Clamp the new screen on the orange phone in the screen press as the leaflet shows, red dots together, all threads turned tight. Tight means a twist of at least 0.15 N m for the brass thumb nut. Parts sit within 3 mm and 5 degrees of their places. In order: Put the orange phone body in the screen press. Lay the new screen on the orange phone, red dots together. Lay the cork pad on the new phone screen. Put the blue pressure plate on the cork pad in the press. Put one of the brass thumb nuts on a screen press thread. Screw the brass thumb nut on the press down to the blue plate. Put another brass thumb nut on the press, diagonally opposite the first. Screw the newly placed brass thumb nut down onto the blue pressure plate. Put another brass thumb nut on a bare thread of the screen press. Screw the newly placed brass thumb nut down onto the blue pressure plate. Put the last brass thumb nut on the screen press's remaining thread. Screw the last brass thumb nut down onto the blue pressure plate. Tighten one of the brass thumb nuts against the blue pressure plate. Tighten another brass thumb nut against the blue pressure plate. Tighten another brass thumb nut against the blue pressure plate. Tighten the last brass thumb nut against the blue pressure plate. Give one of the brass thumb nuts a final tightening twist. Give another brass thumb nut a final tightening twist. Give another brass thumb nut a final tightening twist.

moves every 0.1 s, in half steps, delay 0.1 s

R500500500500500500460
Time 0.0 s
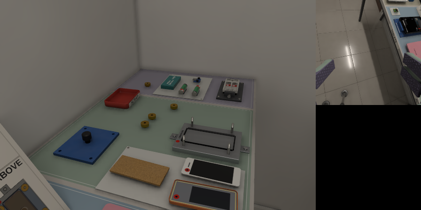C527 R605528265450579465421475556120e567494344

R489506509499504498460
R473514521498512493460
R454526536497520491460
R438534548498526487460
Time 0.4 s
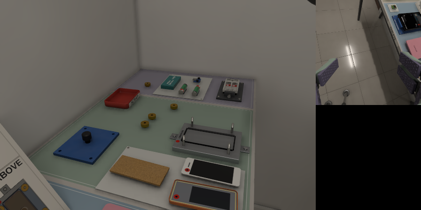C527 R601530268450580467424478561106e566495347

R430538554496530486463e471546569
R429540556496532486500e479540577
R429540558496532486500e497516593
R427540557498534487500e502514592
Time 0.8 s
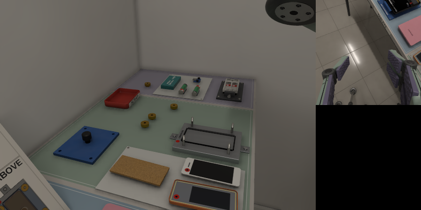C527 R584539281453585476440489579066e561504367

R427538557497534489500
R429540556497534491500
R429540558497534491500
R429540556498532491500e520506573
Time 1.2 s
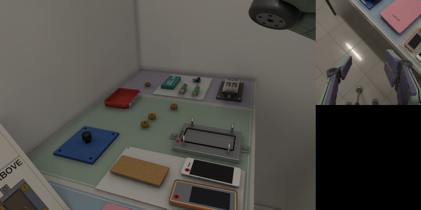C527 R569548293455588485461495592065e561511384

R427538556498534493500e525498570
R427538557498536493500
R429538556498534493500
R427540557497534495500
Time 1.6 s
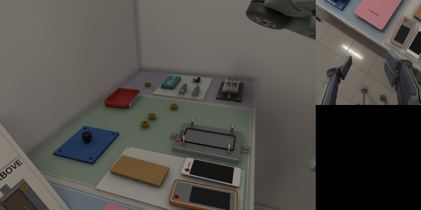C527 R555555304457590494482498598065e565512394

R429538556499534498500
R429540558499536496500
R430538554499534498500
R427538556498534499500
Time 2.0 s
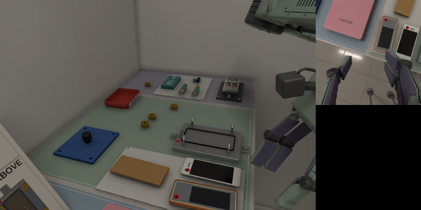C527 R537565318461592504511500599065e568518405

R440532547500530500500
R454526536500522500500
R473516521500514500500
R486506511
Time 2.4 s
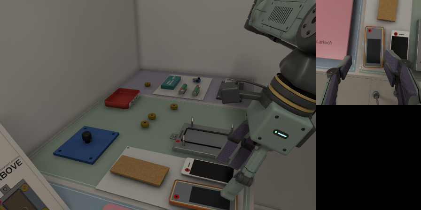C527 R527570326463592511528500596065e569521408

hold
hold
R500500500
R495510503498500493500e497518503
R489520507495500482500
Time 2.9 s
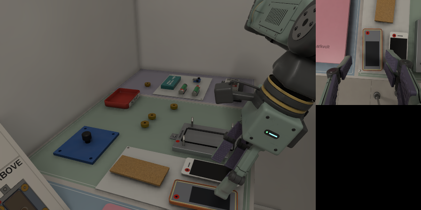C527 R527570326463592511528500596065e569521408

R484532512492500472500
R478538517491500468500
R476540516489502466500
R477540514489502466500
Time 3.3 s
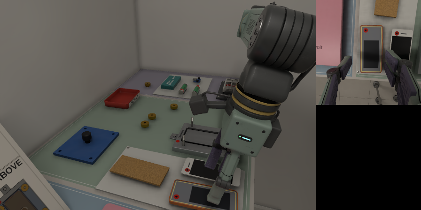C527 R523578329483598505528500596065e567530409

R484542512493500475500
R489540509496500484500
R495526503498500493500
hold
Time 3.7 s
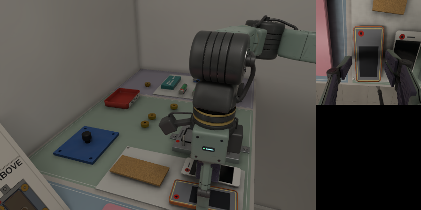C527 R520585331499600501529500596065e566536408

hold
R502500501500500500488
hold
R500500500
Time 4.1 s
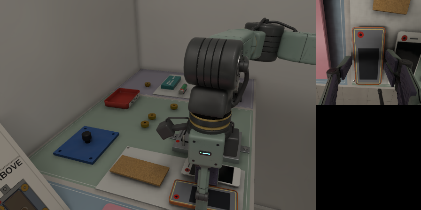C527 R520587331500600500529500596064e566536408

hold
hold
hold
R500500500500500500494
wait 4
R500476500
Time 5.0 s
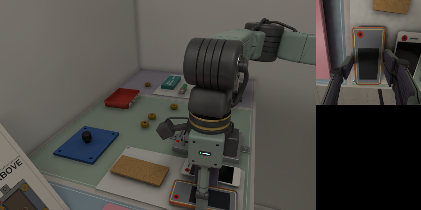C527 R520587331500600500529500596058e566536408

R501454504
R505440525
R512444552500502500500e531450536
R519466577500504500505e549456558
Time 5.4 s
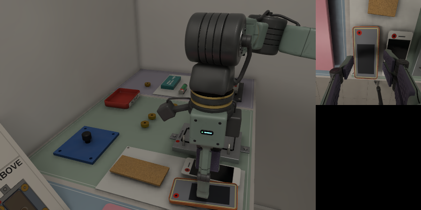C527 R520577335500600500529500596058e567532409

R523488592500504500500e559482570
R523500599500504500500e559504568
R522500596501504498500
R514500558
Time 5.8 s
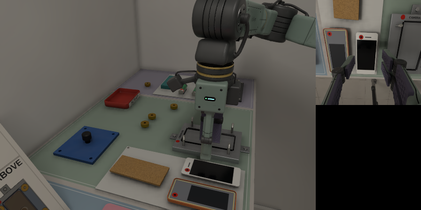C527 R526574357500600500532500595053e582528426

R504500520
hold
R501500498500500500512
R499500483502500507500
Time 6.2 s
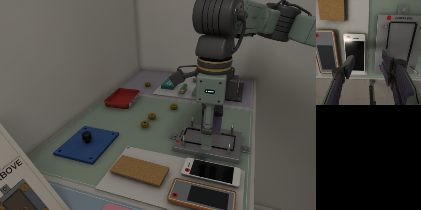C527 R526574359500600500533500595053e584528427

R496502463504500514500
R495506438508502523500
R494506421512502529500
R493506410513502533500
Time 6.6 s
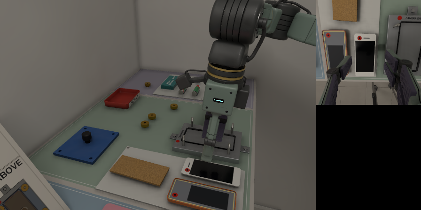C527 R525575348485599506533500594065e579524422

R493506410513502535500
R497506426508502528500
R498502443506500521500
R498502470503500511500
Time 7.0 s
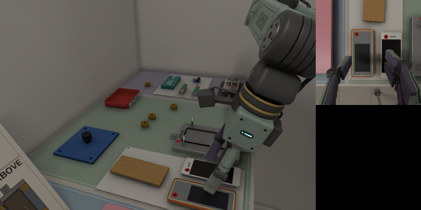C527 R524576331465593513535499594065e571519410

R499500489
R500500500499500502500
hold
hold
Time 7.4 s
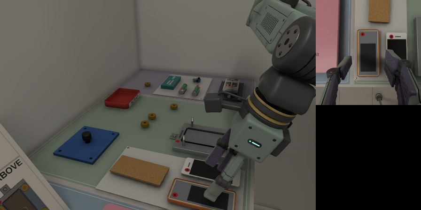C527 R524576330463592514534500594065e570518409

R495506503497500491500
R491512503493500481500
R486518504492498472500
R484520506489498467500e490540499
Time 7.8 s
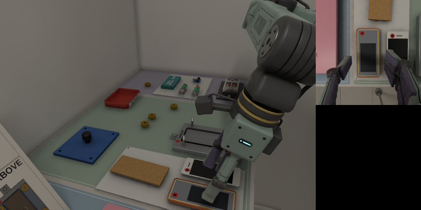C527 R523578331471595511534500594065e570520410

R484522506487500465500
R484524504487500467500
R489528503490498476500
R491532503494498486500
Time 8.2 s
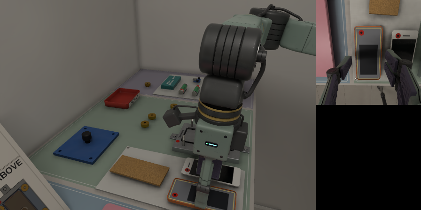C527 R519583332495600502534500594065e568528409

R496522501498500493500
hold
R500500500
R499500502500500500486
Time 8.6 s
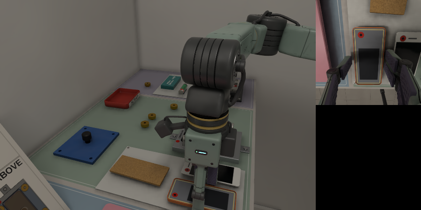C527 R519586332500600500533500594065e567532408

hold
hold
hold
hold
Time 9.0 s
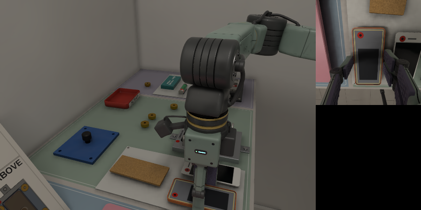C527 R519586332500600500533500594058e567532408

hold
hold
R500500500500500500490
hold
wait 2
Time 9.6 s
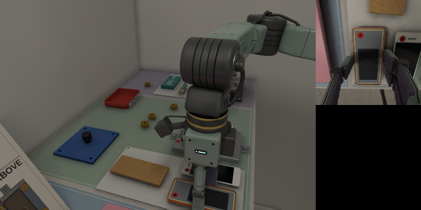C527 R519586332500600500533500594057e567532408

hold
R500478500
R501454502
R508440523
R514442550
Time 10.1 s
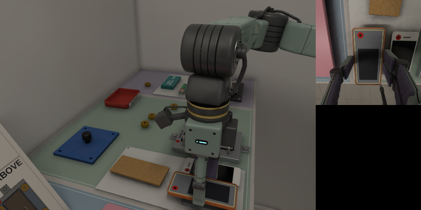C527 R519580332500600500533500594057e567530408

R519462577
R523486592500502500500
R525498599
R526500602e560514564
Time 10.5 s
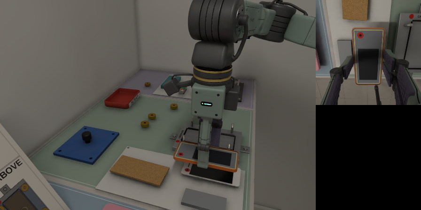C527 R524574352500600500534501594057e579526423

R525500599
R523504597e569490554
R523518590e571480548
R519532577
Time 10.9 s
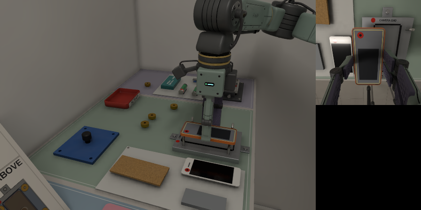C527 R529576373500600500534500594057e594526435

R510544543
R504544516
R501528502
hold
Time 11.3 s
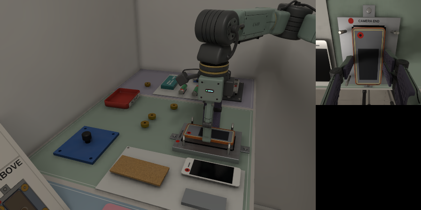C527 R531583378500600500534500594057e598529438

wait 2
R500500500
R500502500500502500500
R500504500
R500506500
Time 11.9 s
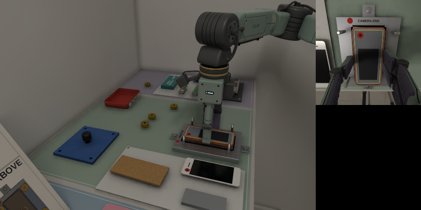C527 R531584379500600500535500594057e598530438

R500506500
R500506500
R500506500
R500504500
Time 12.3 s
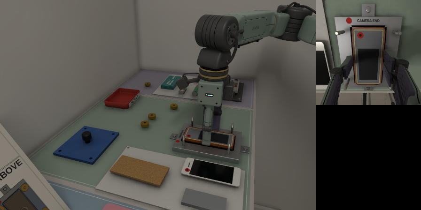C527 R531586379500600500535500594057e598531438

R500504500
R500504500
R500500500
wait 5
R500500500500500500510
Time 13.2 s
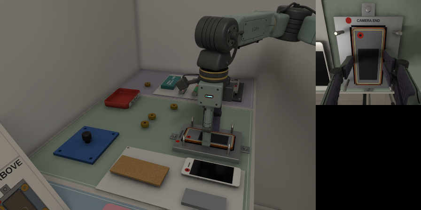C527 R531586379500600500535500594057e598531438

R500500500500500500509
hold
hold
R500494500
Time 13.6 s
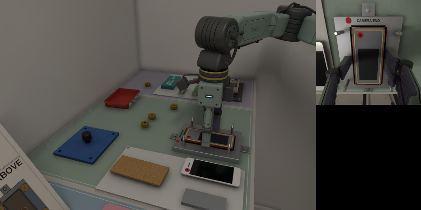C527 R531586379500600500535500594067e598531438

R500476500
R500458492501500502500
R501452469505500512500
R503460442507500519500
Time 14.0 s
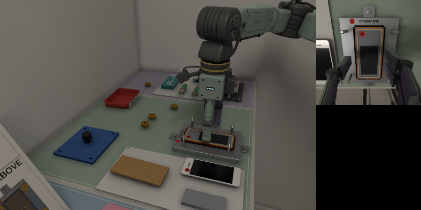C527 R531579376497600501535500594067e598526437

R504478422509500526500
R503496411510498530500
R504506409512498531500
R505508414510500530500
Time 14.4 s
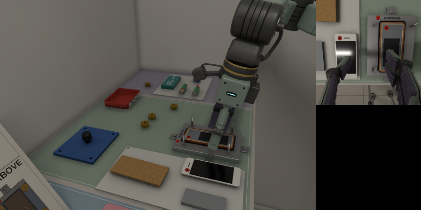C527 R531576358476597509534500594067e591519431

R503506432508500523500e458484460
R502502452506500516500e467492469
R501500477
hold
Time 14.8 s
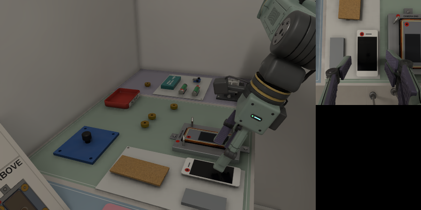C527 R532577347464592514535499594067e584517424

R500500500
hold
R500502500
R495506503496500493500
R491512503492500483500
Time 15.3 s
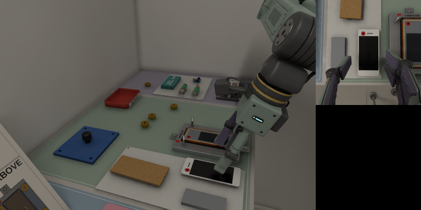C527 R532577347465593513535500594067e584517424

R486518506489500474500
R484520506489500467500
R483522508487500465500
R486524506489500467500
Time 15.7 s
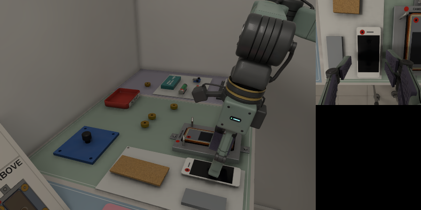C527 R528582349487599505535500594067e581524424

R488530505490500476500
R491530502496500486500
R498520501
R500508500
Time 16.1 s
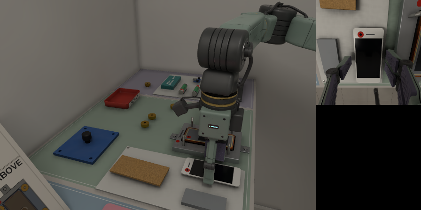C527 R527587349500600500535500594067e579528423

R500500500500500500500
hold
R500500500
R500500500500500500483
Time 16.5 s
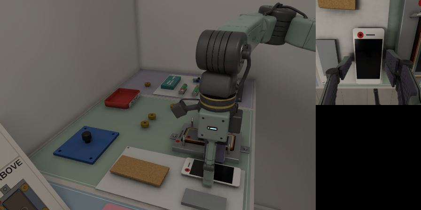C527 R527587349500600500535500594067e579529423

hold
hold
hold
hold
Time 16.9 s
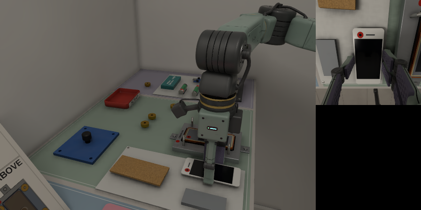C527 R527587349500600500535500594054e579529423

hold
R500500500500500500494
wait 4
R500476500
R501452504
R504440528501500502500
R508444557
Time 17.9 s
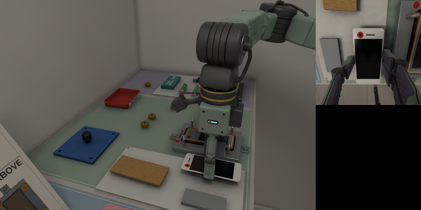C527 R527581350500600500535500594054e581525424

R512462585504500501500
R513488598506500502500
R514510600508500502500e559510547
R512524591506500502500
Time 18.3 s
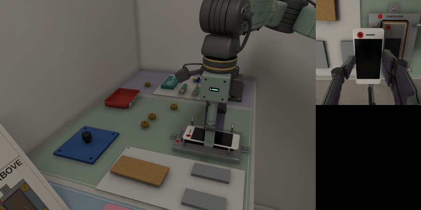C527 R529575366498600503535498594054e590522431

R508536557
R503542524
R501530504
R500512500502500501500
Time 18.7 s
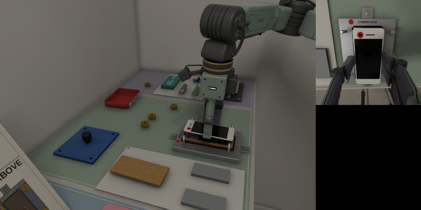C527 R531582379498600505535496594054e598527437

hold
hold
R500504500
R500508500
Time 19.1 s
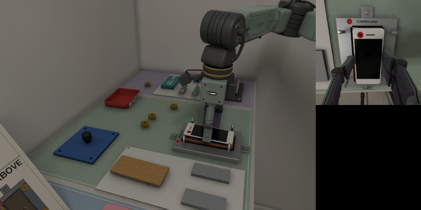C527 R531583379497600506535495594054e598527437

R500508500
R500506500
R500504500
hold
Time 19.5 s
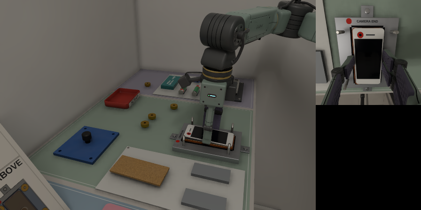C527 R531585379497600506535495594054e598528437

R501500496
R502500494
R502500494
R502502499498500501500
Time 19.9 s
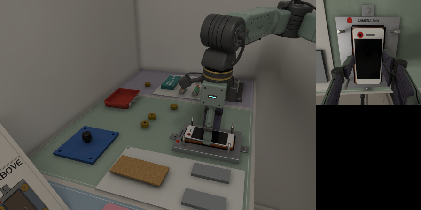C527 R531585378497600506535495594054e598528437

R502502499494500500500
R502502499493500502500
hold
R502502499
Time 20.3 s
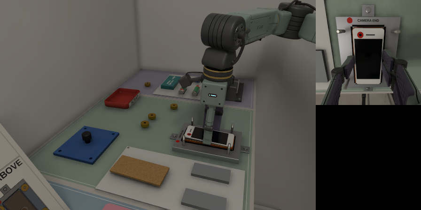C527 R531585378496600503535498594054e599529438

hold
R502504499498500499510
R502502499498500499505
hold
